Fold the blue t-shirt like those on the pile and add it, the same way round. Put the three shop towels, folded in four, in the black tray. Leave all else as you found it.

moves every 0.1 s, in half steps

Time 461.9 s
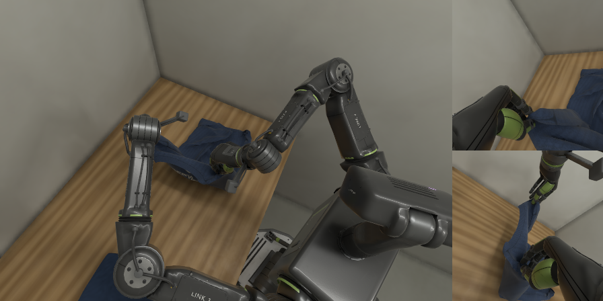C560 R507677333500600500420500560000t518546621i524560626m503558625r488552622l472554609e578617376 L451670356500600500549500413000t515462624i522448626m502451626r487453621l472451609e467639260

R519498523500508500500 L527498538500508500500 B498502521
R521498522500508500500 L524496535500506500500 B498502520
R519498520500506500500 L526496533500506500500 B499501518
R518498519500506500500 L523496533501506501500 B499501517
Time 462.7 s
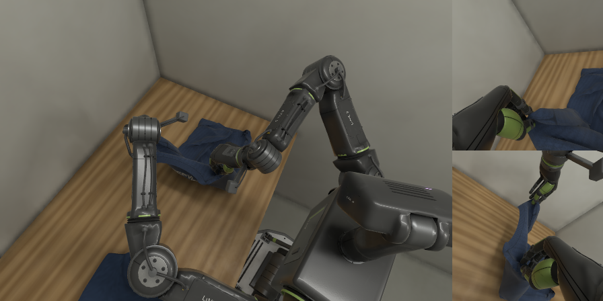C560 R507677333500600500419500559000t518546621i524559626m503558625r488552622l472554609e574618379 L451670356500600499549500413000t515462624i522448626m502451626r487453621l472451609e473639261

R512498513500504500500 L515498522e512494522 B499501512
R511498512500504500500 L513496520501504501500 B499501511
R511498509500504500500 L514496517501504501500 B499501510
R510496507500504500500 L512496516500504500500 B500501509
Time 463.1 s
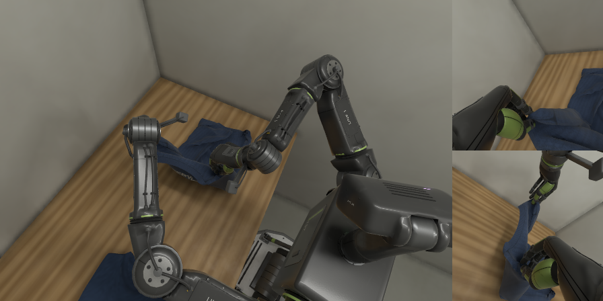C560 R507677332500600500419500559000t518546621i524559626m503558625r488552622l472554609e573618379 L450670355499600500550500413000t515462624i522448626m502451626r487453621l472451609e475638260

R507498507e510496502 L511498512 B500501508
R505498506501502499500 L508498509500502500500 B500500506
R506498503 L507498507 B499500505
R506498503500502500500 L507498507500502500500 B499500504
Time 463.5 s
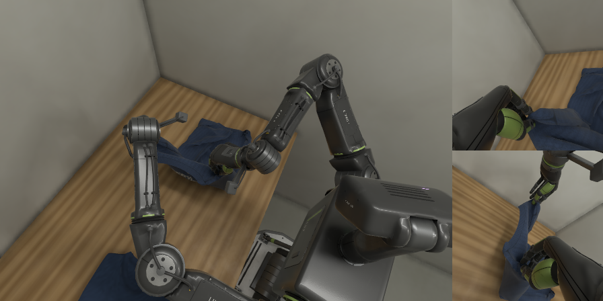C560 R506677332500600500419500559000t518546621i524559626m503558625r488552622l472554609e572617379 L450670355500600499550500413000t515462624i522448626m502451626r487453621l472451609e477638261

R504498502 L506498503
R503498500 B500500501
hold
hold
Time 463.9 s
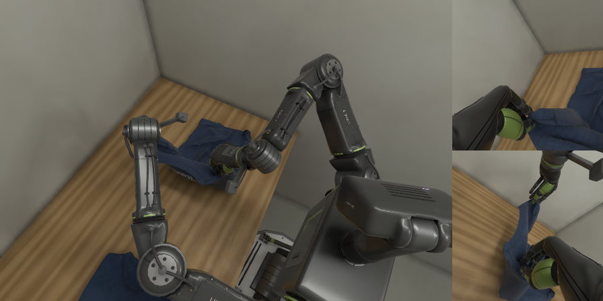C560 R507677332500600500419500559000t518546621i524559626m503558625r488552622l472554609e572617380 L450670355500600499550499413000t515462624i522448626m502451626r487453621l472451609e477639261

hold
L503496497
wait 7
L502500496
R497504491 L499506490
R495512483 L495514483
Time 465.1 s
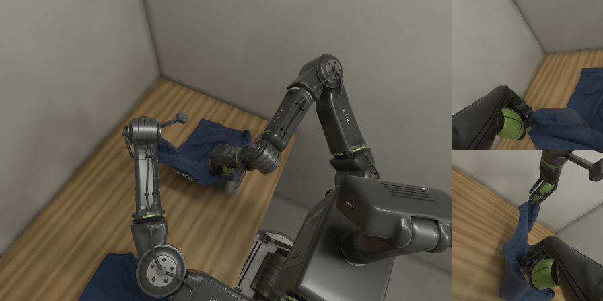C560 R506677332500600500419500559000t518546621i524559626m503558625r488552622l472554609e571618379 L450671355500600499550500413000t515462624i522448626m502451626r487453621l472451609e476639260

R491518476 L491522476
R488524470 L488528470
R487528466500502500500 L486534464500502500500
R486530461 L486538461
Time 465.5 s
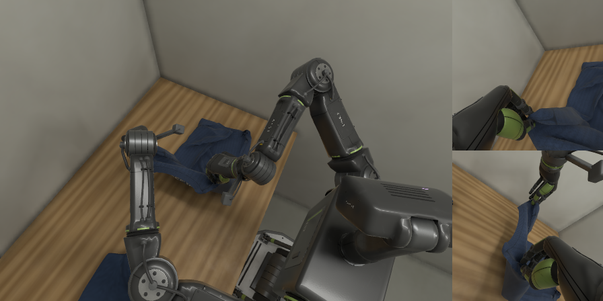C560 R504682327500600500419500559000t518546621i524559626m503558625r488552622l472554609e564619375 L448676350500600500550500413000t515462624i522448626m502451626r487453621l472451609e473643254

R484532463501502501500 L486540461
R484532463 L486538461501502499500
R486532464 L486538461
R486532464 L486538461
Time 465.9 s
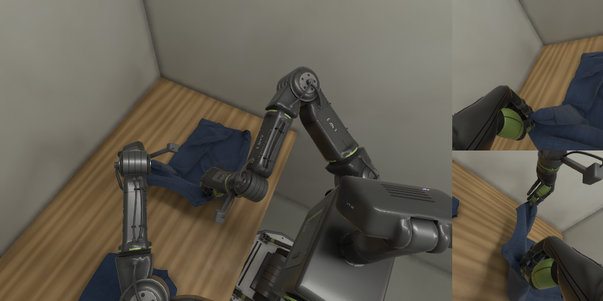C560 R500690318500600500420500560000t518546621i524559626m503558625r488552622l472554609e555621369 L444686341500600500548500412000t515462624i522448626m502451626r487453621l472451609e469648245

R486532464500502500500e460512466 L486538461e490516463
R487532463e462512465 L486538461500502500500
R486534464e463516466 L486536464
R486534464 L486538464
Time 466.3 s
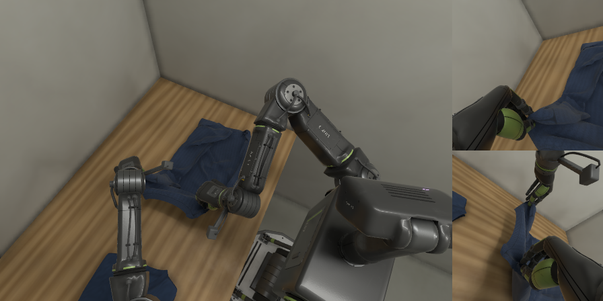C560 R497698310500600500420500561000t518546621i524559626m503558625r488552622l472554609e546624361 L440695333500600500548500412000t515462624i522448626m502451626r487453621l472451609e467652236

R486532464499502501500 L484538463
R486532464 L486538461
R484532466 L486538461
R486532464e468536469 L486536461
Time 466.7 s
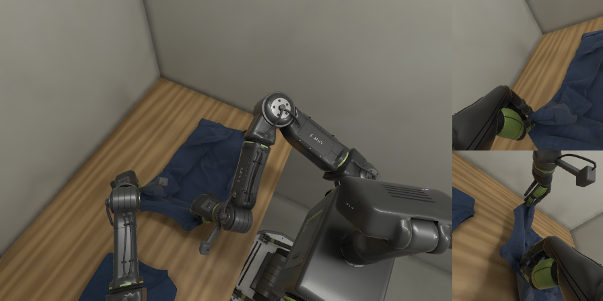C560 R493704303500600500421500561000t518546621i524559626m503558625r488552622l472554609e539629354 L437702325500600500548500412000t515462624i522448626m502451626r487453621l472451609e466657229

R486532464e468550475 L484536460
R486532464e470558479 L483536461
R486532467e471562478 L484536463
R486532467e474562475 L486536464
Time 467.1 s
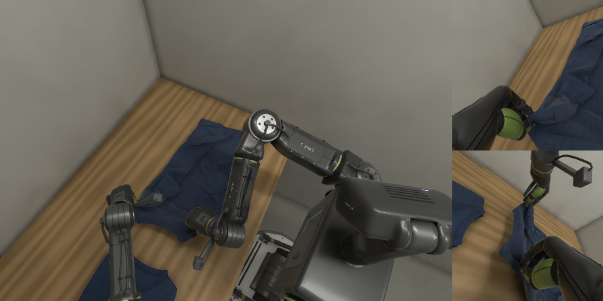C560 R490712296500600500421500561000t518546621i524559626m503558625r488552622l472554609e532640349 L433711317500600500548500412000t515462624i522448626m502451626r487453621l472451609e467661221

R486534467e478562477 L487538463
R487536468e481562474 L486538464
R488538470e484566474 L487540466
R490540471 L487542468
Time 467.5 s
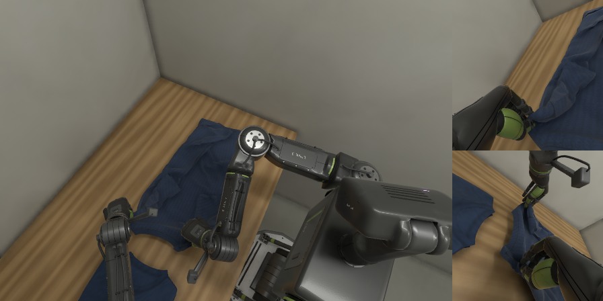C560 R486721287500600500421500561000t518546621i524559626m503558625r488552622l472554609e528654344 L429721308500600500548500412000t516462624i522448626m502451626r487453621l472451609e467665216

R490542474 L487544471
R489544477e495572477 L488544473
R491542478500500500500e499584482 L492540477
R494540481e501568477 L494538479
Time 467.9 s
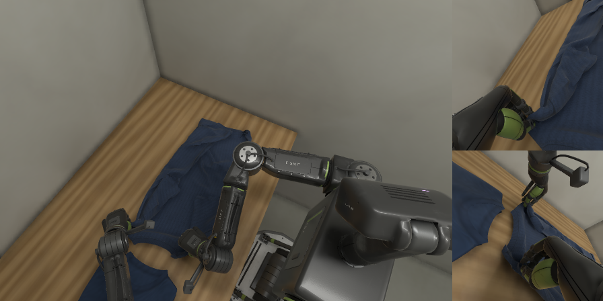C560 R483731282500600500421500561000t518546621i524559626m503558625r488552622l472554609e527667339 L426731302500600500548500412000t516462624i522448626m502451626r487453621l472451609e468670212

R495532486e502544482 L493530484
R499524490e502534484 L498522489
R502512496 L500510494
hold
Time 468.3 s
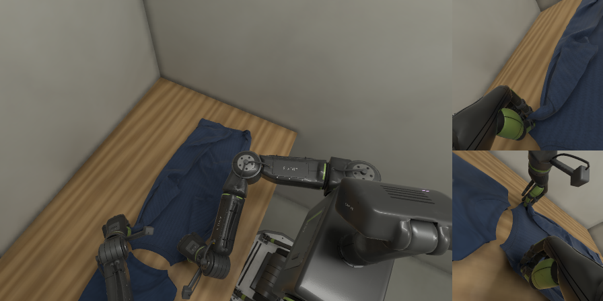C560 R482736279500600500421500561000t518546621i524559626m503558625r488552622l472554609e528675336 L425736299500600500548500412000t516462624i522448626m502451626r487453621l472451609e469672211

hold
hold
hold
hold
R501502499e502510496 L504500502
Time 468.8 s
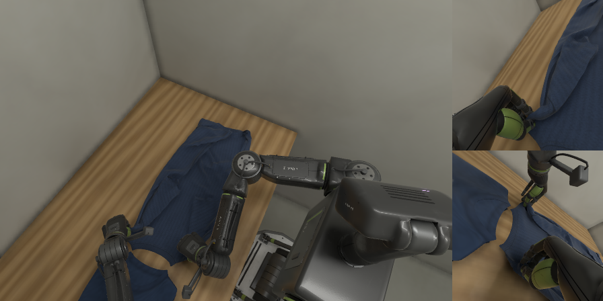C560 R482736280500600500421500561000t518546621i524559626m503558625r488552622l472554609e528675336 L424736299500600500548500412000t516462624i522448626m502451626r487453621l472451609e469672211

R501506499e503520494 L504504502500502500500
R501508499e504522496 L503508500
R503508500e503520494 L503506500
Re502512496 L503502500
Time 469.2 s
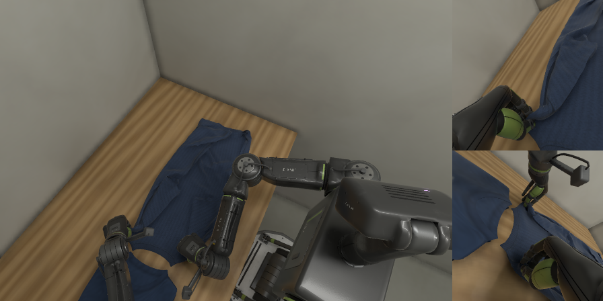C560 R482738279500600500421500561000t518546621i524559626m503558625r488552622l472554609e528679336 L425738299500600500547500412000t516462624i522448626m502451626r487453621l472451609e469673212

hold
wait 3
Rt501520489i496483493m501492496r500502500l500501500 Lt504469485i497520491m503510495r500499500l500499500
Rt499504497i497494497m501500498r499508500l499508501 Lt501485493i498507496m502500497r500491501l499492501
Rt498485502i499506499m501509500r500512500l500514501 Lt500504499i499490500m501487500r499484501l499485501
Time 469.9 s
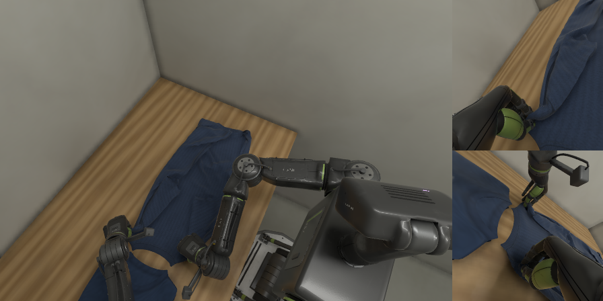C560 R482738279500600500421500561000t517545621i521560625m503558625r488555622l472557609e529679336 L425738299500600500547500412000t516462624i521447626m502450626r487450622l472448610e469673212

Rt498478503i500511500m501512500r500515500l501515500 Lt499512501i500486500m502484500r500482501l500483500
Rt498477504i500512501m500511501r500511500 Lt500515501i500485499m502486499r501490499l501490499
Rt499489502i500506501m500505501l500505499 Lt500510501i500493499m501493499r501495499l501494499
Ri500501500 Lt500503500
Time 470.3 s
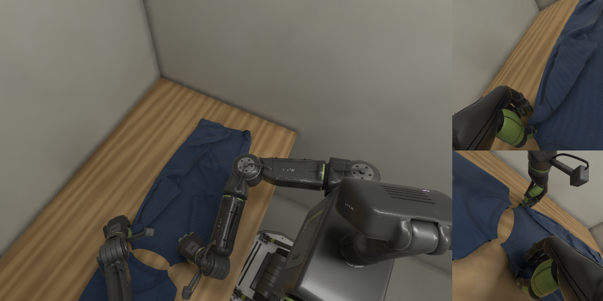C560 R482738279500600500421500561034t515522625i521571625m504571625r487570622l473572609e529679336 L425738299500600500547500412027t515474624i521432625m504433625r488434621l472432609e469673212

Rt500501500l500501500 Li500501500
Lt500499500r500499500l500499500
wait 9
R501490501 L503490500
R501482501e501508499 L503480500
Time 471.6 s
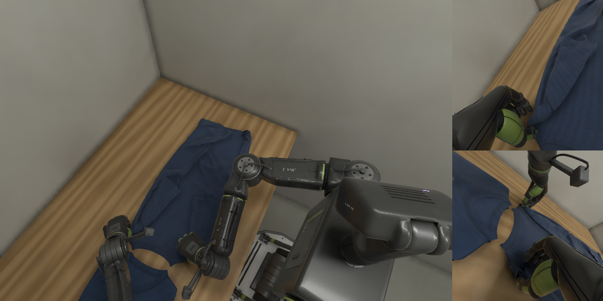C560 R481737279500600500421500561032t515523625i521570625m504571626r487571622l472573609e529679336 L425737299500600500547500412027t515474624i521433625m504432625r488432621l472430609e469673212

R503470500e503512500 L503468500
R504462502 L503460500499500501500
R503456503 L503456500
R501458501 L501456501
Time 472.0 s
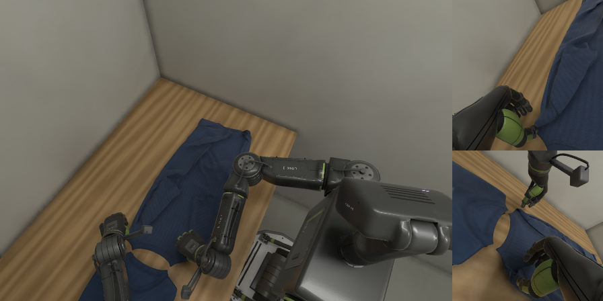C560 R482729279500600500421500561032t515523625i521570625m504571626r487571622l472573609e529679337 L425729299500600500547500412027t515474624i521433625m504432625r488432621l472430609e469670210

R503466500 L503468500
R503476500 L503476500e499482499
L503486500e499490501
R503494500
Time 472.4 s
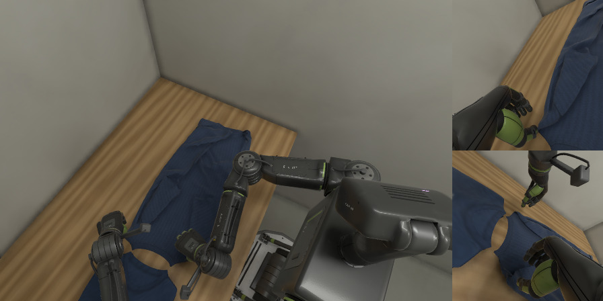C560 R482725279500600500421500561032t515523625i521570625m504571626r487571622l472573609e528677337 L425725299500600500547500412027t515474624i521433625m504432625r488432621l472430609e469667210

hold
hold
R508498512 L508496506500498500500t500504500i500496500m500496500r500496500l500496500
R513496526 L514496512500496500500
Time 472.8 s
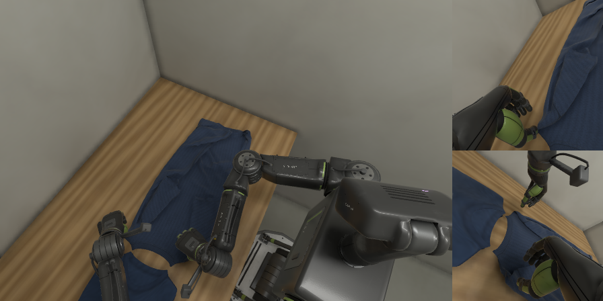C560 R482725281500600500421500561032t515523625i521570625m504571626r487571622l472573609e528677338 L425725300500600500548500412031t515476624i521431625m504430625r488430621l472428609e469667210

R519494540 L516496518500494500500
R523494547500498500500 L519496520501494501500
R525494556 L523496525500494500500
R526494560501498499500 L525496526500492500500
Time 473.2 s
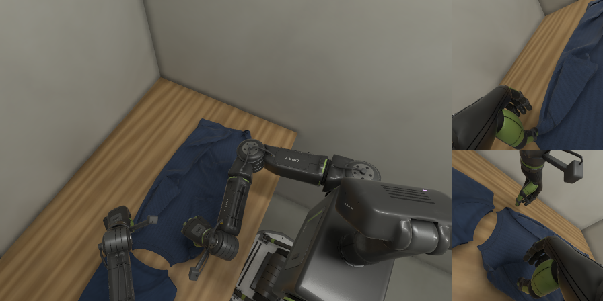C560 R487724292500600500420500560032t515523625i521570625m504571626r487571622l472573609e532677348 L429725304500600500552500415034t515478624i521429625m504428625r488428621l472426609e468667212

R528494562501496499500e525490562 L526494528500492500500
R528494562 L526496525500492500500
R529494563500498500500 L526496525500492500500
R529494563500498500500 L526494528500492500500
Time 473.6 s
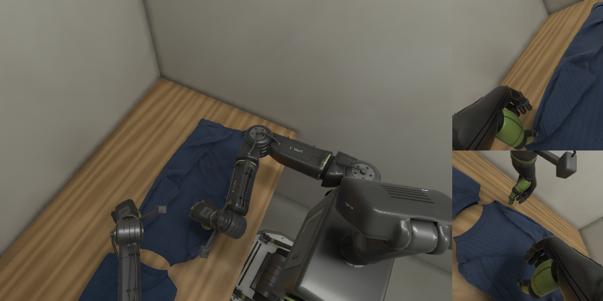C560 R492724305500600500419500558032t515523625i521570625m504571626r487571622l472573609e538676361 L434725310500600500557500418034t515478624i521429625m504428625r488428621l472426609e468667216

R529494563500498500500 L526494528500492500500e496494525
R528492562500498500500 L526494528500492500500
R528492562500498500500 L525496526500492503500
R528494562500496500500e551486557 L525496526501492501500
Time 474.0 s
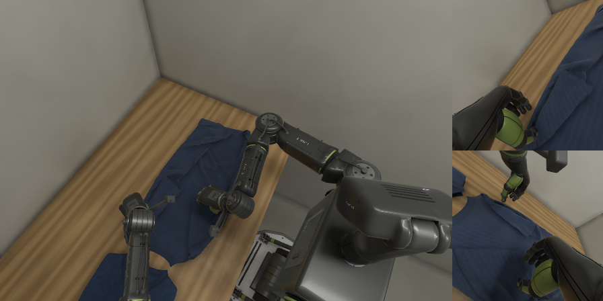C560 R498723319500600500418500557032t515523625i521570625m504571626r487571622l472573609e547674374 L439724316499600500562500422034t515478624i521429625m504428625r488428621l472426609e467666221

R528494562 L526496525500492500500
R529494563501498499500 L527494526500494500500
R529494563500498500500 L526494528500494500500
R528494562500498500500 L525496526500492500500
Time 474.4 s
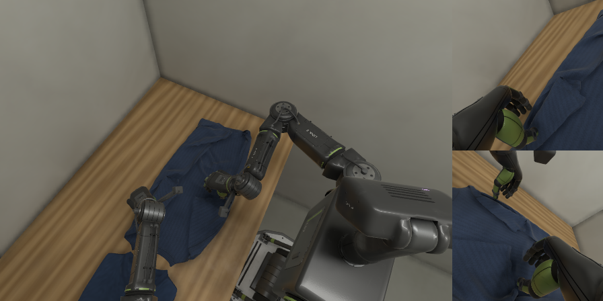C560 R503722332500600500417500555032t515523625i521570625m504571626r487571622l472573609e560672385 L444724322500600500566500425034t515478624i521429625m504428625r488428621l472426609e467667226

R528494562500498500500e567486542 L525496526500492500500
R528494562500498500500e569482539 L525494526500492500500
R528494562500496500500 L525494526500492500500
R528494562 L525496526500492500500
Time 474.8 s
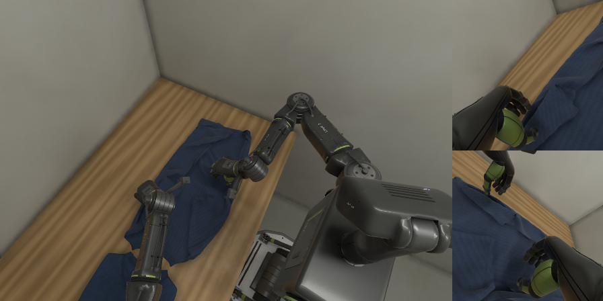C560 R509721346500600500415500553032t515523625i521570625m504571626r487571622l472573609e575669394 L449723327500600500571500429034t515478624i521429625m504428625r488428621l472426609e467667232

R528494562 L525496526500492500500e503498533
R528494562500498500500 L525496523500492500500e503494535
R527494555 L521496522501494501500
R524494549500498500500 L521496519501494501500
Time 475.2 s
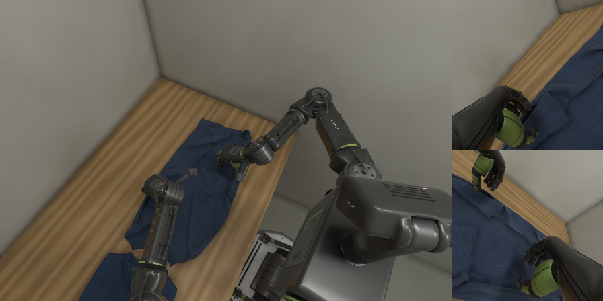C560 R515720359500600500415500552032t515523625i521570625m504571626r487571622l472573609e591667398 L454723333500600500574500433034t515478624i521429625m504428625r488428621l472426609e467666238

R517492539 L517496515500494500500
R513496529503498500500 L512498510
R508498514 L504498504500498500500
R503498503500500500500 L503498500
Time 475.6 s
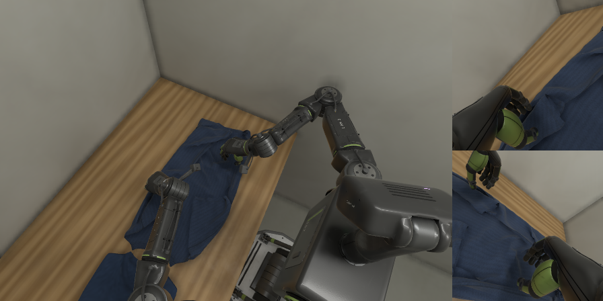C560 R517720365500600501414499551032t515523625i521570625m504571626r487571622l472573609e599666399 L456722335500600500576500435034t515478624i521429625m504428625r488428621l472426609e468666242

hold
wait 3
L500498497
R500498494 L499498496
hold
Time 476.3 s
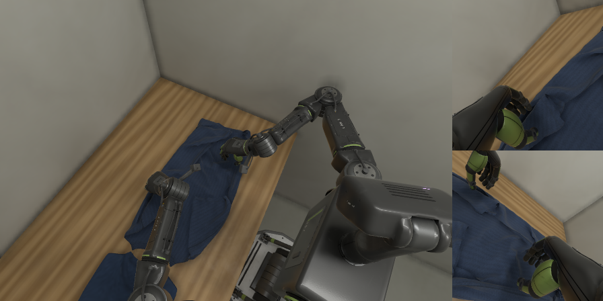C560 R517719364500600500414500551032t515523625i521570625m504571626r487571622l472573609e599666399 L456722335500600500576500435034t515478624i521429625m504428625r488428621l472426609e468666242

hold
hold
L509498495500504500500t500497500i500501500r500501500l500501500
L519498491500510500500t500492499i500503500m500501500
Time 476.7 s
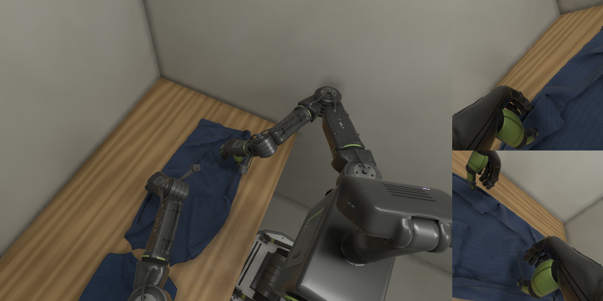C560 R517720364500600500414500551032t515523625i521570625m504571626r487571622l472573609e599666399 L456722335500600500575500434034t515477624i521429625m504428625r488428621l472427609e468666241

L527498491500516500500t500497500i500501500m500500501
L533498488500520500500t500502500m500501500
L537500487500522500500m500501500
L540500490500524500500
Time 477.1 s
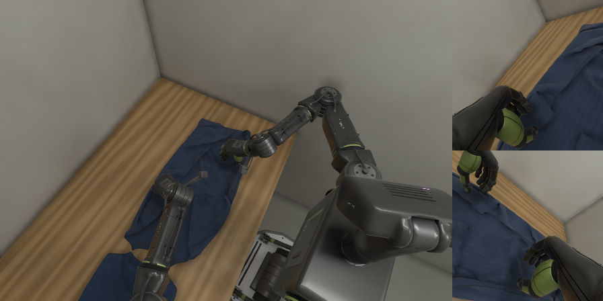C560 R517719364500600500414500551032t515523625i521570625m504571626r487571622l472573609e599666399 L463723333500600500566500425031t515475624i521430625m504429625r488429621l472427609e467667238

L540500490500524500500
L540502490500526500500e498494486
L540502493500526497500
L538502494500524497500
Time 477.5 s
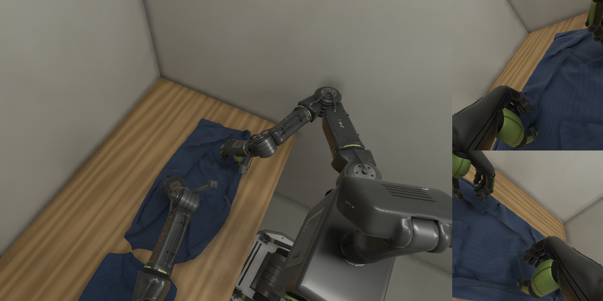C560 R517720364500600500414500551032t515523625i521570625m504571626r487571622l472573609e599666399 L472723331500600500550500413032t515476624i521430625m504430625r488429621l472427609e467666235

L538502494500524500500
L538504494500526500500
L537506496500526500500
L535508497500524500500
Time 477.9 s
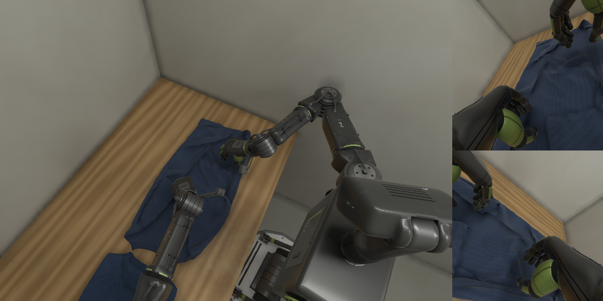C560 R517719364500600500414500551032t515523625i521570625m504571626r487571622l472573609e599666399 L480724331500600500533500406032t515476624i521430625m504430625r488429621l472427609e467667234

L537516498500522500500
L535526500500520500500
L533534500500518500500
L528536501500516500500
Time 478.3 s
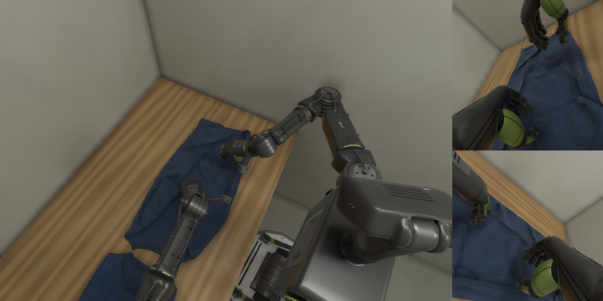C560 R517719364500600500414500551032t515523625i521570625m504571626r487571622l472573609e599666399 L486729331500600500520500402032t515476624i521430625m504430625r488429621l472427609e467670235

L521530502501512499500
L516522502501508499500
L510512499500504500500
L504502499500502500500
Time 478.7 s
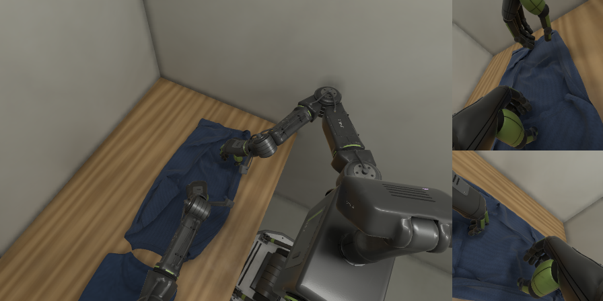C560 R517720364500600500414500551032t515523625i521570625m504571626r487571622l472573609e599666399 L490735332500600500511500401032t515476624i521430625m504430625r488429621l472427609e468673236

L501498499
hold
hold
L503500497e500496503
L504504496e500496503
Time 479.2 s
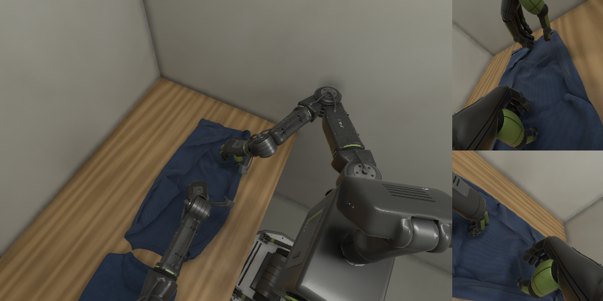C560 R517719364500600500414500551032t515523625i521570625m504571626r487571622l472573609e599666399 L491735332500600500511500401032t515476624i521430625m504430625r488429621l472427609e468673236

L506508497
L509512497
L511514498
L510514496
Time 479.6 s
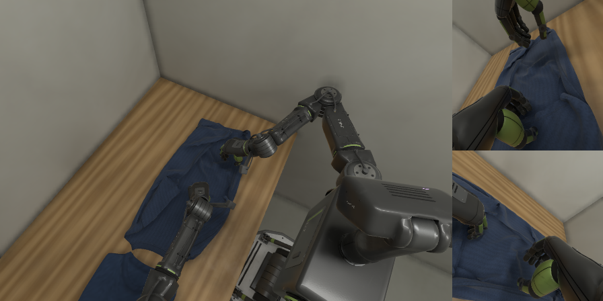C560 R517720364500600500414500551032t515523625i521570625m504571626r487571622l472573609e599666399 L492738332500600500511500401032t515476624i521430625m504430625r488429621l472427609e468674236

L506510497
L504506499
L503502497
hold
